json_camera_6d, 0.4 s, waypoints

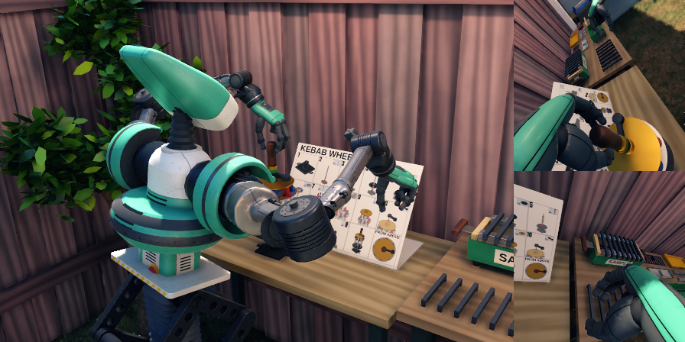R 333 85 1375, -3 87 50, 92 -17 34, 34, tips 15 22 124, 24 71 126, 6 71 126, -10 40 66, -22 39 59. L 43 -73 1678, 4 93 36, -87 -14 47, 36, tips 15 -21 125, 24 -72 126, 6 -73 125, -10 -42 57, -22 -41 51. Base. Camera 888, -5 -93 -36
{"right": {"position": [0.333, 0.085, 1.375], "rotation": [-0.381, -0.469, 0.797, 0.924, -0.170, 0.342], "gripper": 0.034, "thumb": [0.015, 0.022, 0.124], "index": [0.024, 0.071, 0.126], "middle": [0.006, 0.071, 0.126], "ring": [-0.010, 0.040, 0.066], "little": [-0.022, 0.039, 0.059]}, "left": {"position": [0.043, -0.073, 1.678], "rotation": [-0.490, 0.330, -0.807, -0.871, -0.142, 0.471], "gripper": 0.036, "thumb": [0.015, -0.021, 0.125], "index": [0.024, -0.072, 0.126], "middle": [0.006, -0.073, 0.125], "ring": [-0.010, -0.042, 0.057], "little": [-0.022, -0.041, 0.051]}, "base": [0.000, 0.000, 0.000]}

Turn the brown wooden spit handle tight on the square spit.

{"right": {"position": [0.333, 0.085, 1.375], "rotation": [-0.381, -0.469, 0.797, 0.924, -0.169, 0.342], "gripper": 0.034, "thumb": [0.015, 0.023, 0.124], "index": [0.024, 0.071, 0.126], "middle": [0.006, 0.071, 0.125], "ring": [-0.010, 0.040, 0.066], "little": [-0.021, 0.040, 0.059]}, "left": {"position": [0.045, -0.074, 1.677], "rotation": [0.379, 0.314, -0.870, -0.924, 0.175, -0.339], "gripper": 0.039, "thumb": [0.015, -0.020, 0.125], "index": [0.024, -0.074, 0.126], "middle": [0.006, -0.073, 0.125], "ring": [-0.010, -0.041, 0.064], "little": [-0.021, -0.040, 0.057]}, "base": [0.000, 0.000, 0.000]}
